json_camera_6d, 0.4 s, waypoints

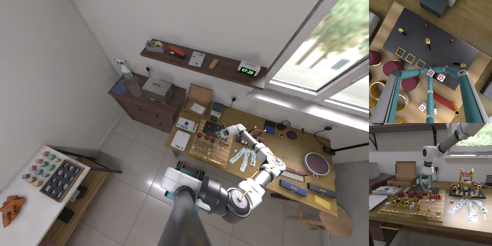R 356 132 1270, -6 23 97, 93 38 -3, 15, tips 0 -13 198, 13 7 199, -12 6 199. Base. Camera 1257, -1 -43 -91
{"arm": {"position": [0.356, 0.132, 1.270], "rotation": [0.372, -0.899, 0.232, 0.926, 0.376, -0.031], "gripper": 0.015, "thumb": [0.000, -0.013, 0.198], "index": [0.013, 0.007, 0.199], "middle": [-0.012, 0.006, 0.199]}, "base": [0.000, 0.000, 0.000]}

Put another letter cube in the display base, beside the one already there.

{"arm": {"position": [0.355, 0.130, 1.275], "rotation": [0.365, -0.859, 0.358, 0.931, 0.330, -0.156], "gripper": 0.001, "thumb": [0.000, -0.006, 0.196], "index": [0.000, 0.002, 0.194], "middle": [0.003, 0.001, 0.193]}, "base": [0.000, 0.000, 0.000]}
